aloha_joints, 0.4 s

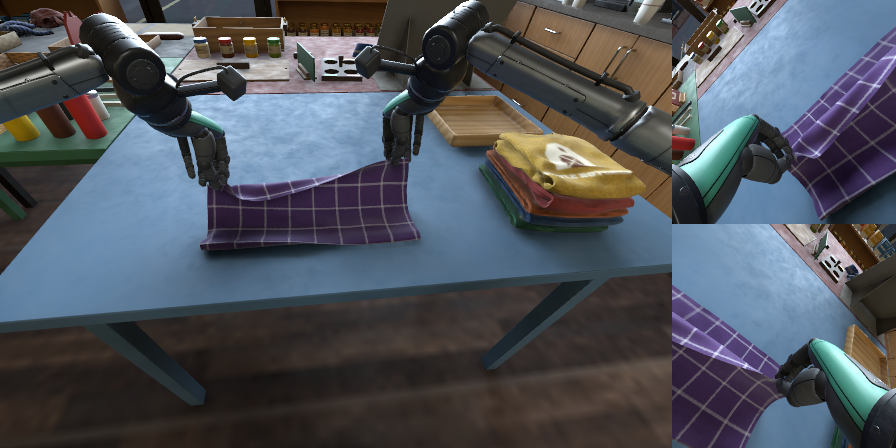R joints 101 40 -74 84 68 -81 37, 651 -172 87, -18 -2 -98, 98 9 -18, 0, tips 14 43 122, 21 53 126, 4 53 125, -13 47 122, -28 49 110. L joints 104 43 -81 93 72 -78 44, 618 146 73, -19 1 -98, -98 12 19, 0, tips 16 -44 122, 21 -57 125, 4 -55 124, -12 -52 122, -28 -54 109. Torso joints 139. Base. Head -6 30. Camera 207 -10 376, 70 -9 -71, -10 -99 3
[1.813, 0.752, -1.419, 1.617, 1.250, -1.358, 0.760, 0.00, 0.016, -0.044, 0.122, 0.021, -0.057, 0.125, 0.004, -0.055, 0.124, -0.012, -0.052, 0.122, -0.028, -0.054, 0.109, 1.755, 0.702, -1.291, 1.465, 1.195, -1.412, 0.644, 0.00, 0.014, 0.043, 0.122, 0.021, 0.053, 0.126, 0.004, 0.053, 0.125, -0.013, 0.047, 0.122, -0.028, 0.049, 0.110, 0.139, 0.000, 0.000, 0.000, -0.105, 0.521]

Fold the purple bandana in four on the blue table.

[1.780, 0.658, -1.437, 1.453, 1.229, -1.345, 0.753, 0.00, 0.017, -0.052, 0.118, 0.021, -0.048, 0.122, 0.005, -0.054, 0.124, -0.012, -0.052, 0.122, -0.028, -0.054, 0.109, 1.727, 0.590, -1.309, 1.255, 1.178, -1.367, 0.583, 0.00, 0.016, 0.054, 0.118, 0.020, 0.043, 0.121, 0.004, 0.049, 0.123, -0.013, 0.047, 0.122, -0.028, 0.049, 0.110, 0.139, 0.000, 0.000, 0.000, -0.105, 0.521]
